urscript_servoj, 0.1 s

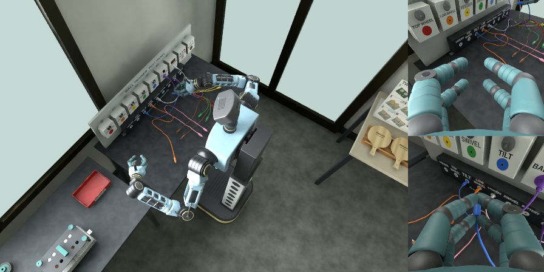R joints 22 59 -25 128 55 -51 104, 520 -154 227, 68 50 -53, 59 -80 0, 0, tips 19 -3 131, 19 7 133, -19 8 131, -19 -7 132. L joints -19 38 48 119 104 -85 41, 402 358 255, 59 -69 -43, -76 -65 0, 22, tips 19 19 131, 19 -19 131, -19 -19 131, -19 19 131. Torso joints 664. Base. Camera -206 664 1731, 24 -39 -89, -82 -57 3
servoj([0.3884, 1.0257, -0.4345, 2.2427, 0.9593, -0.8898, 1.8088]) # right
rq_move(255) # right
set_thumb([0.019, -0.003, 0.131]) # right
set_index([0.019, 0.007, 0.133]) # right
set_middle([-0.019, 0.008, 0.131]) # right
set_ring([-0.019, -0.007, 0.132]) # right
servoj([-0.3297, 0.6681, 0.8437, 2.0796, 1.8217, -1.4800, 0.7177]) # left
rq_move(205) # left
set_thumb([0.019, 0.019, 0.131]) # left
set_index([0.019, -0.019, 0.131]) # left
set_middle([-0.019, -0.019, 0.131]) # left
set_ring([-0.019, 0.019, 0.131]) # left
set_torso([0.664])
set_base([0.000, 0.000, 0.0000])

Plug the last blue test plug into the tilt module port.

servoj([0.3927, 0.8137, -0.5091, 2.2698, 0.4799, -1.0309, 2.1175]) # right
set_thumb([0.019, 0.021, 0.115]) # right
set_index([0.019, -0.031, 0.105]) # right
set_middle([-0.019, -0.024, 0.108]) # right
set_ring([-0.019, 0.028, 0.107]) # right
servoj([-0.3297, 0.6675, 0.8439, 2.0789, 1.8226, -1.4804, 0.7165]) # left
rq_move(204) # left
set_index([0.019, -0.020, 0.131]) # left
set_ring([-0.019, 0.020, 0.131]) # left
set_base([0.000, 0.000, 0.0001])
